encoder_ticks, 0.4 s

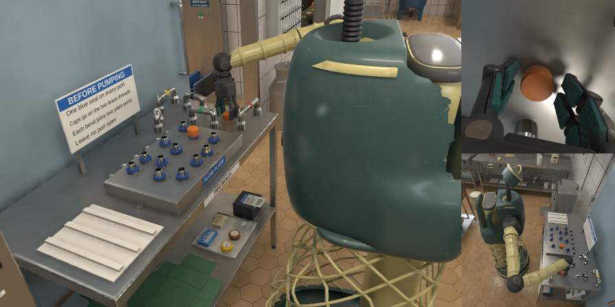R joints 110 89 58 117 85 80 -39, 542 -556 22, -1 -1 -100, -92 40 1, 61. Torso joints 629. Base. Camera 51 925 750, 27 -81 -51, -96 -28 -6
3303,3066,2708,3377,3012,2959,1609,61,629,0,0,2048

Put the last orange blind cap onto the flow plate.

3300,3066,2703,3376,3008,2951,1609,61,629,0,0,2048
